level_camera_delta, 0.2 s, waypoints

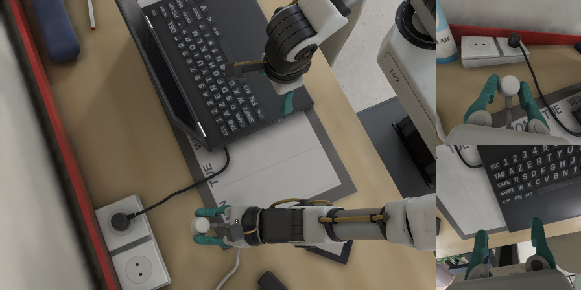R 115 761 339, 0 100 0, -40 0 92, 72. L -21 845 94, -91 41 4, 5 2 100, 31. Camera 1650, 1 96 29, 100 -1 0

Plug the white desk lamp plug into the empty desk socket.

R500500501500500500500 L467468478502487492491
